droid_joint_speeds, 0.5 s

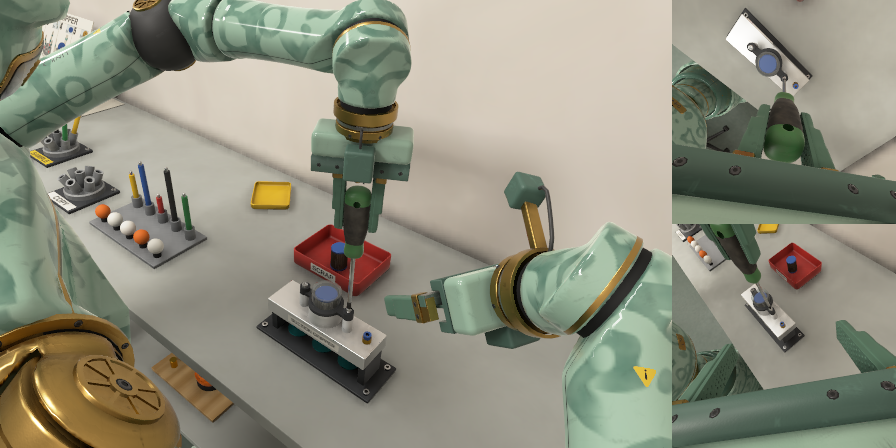R joints 50 75 -19 119 -89 88 -57, 431 -260 269, 25 71 -66, 94 -33 0, 110. L joints 124 -9 -93 67 -103 114 79, 442 -110 278, 0 0 -100, 65 -76 0, 32. Torso joints 299. Base. Camera 80 -455 614, 57 60 -57, 75 -66 5

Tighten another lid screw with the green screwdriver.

[-0.01, 0.00, 0.00, 0.00, 0.00, -0.01, 0.00, 0.00, 0.03, 0.03, -0.04, 0.06, 0.07, -0.06, -1.97, 0.80, 0.001, 0.000, 0.000, 0.000]
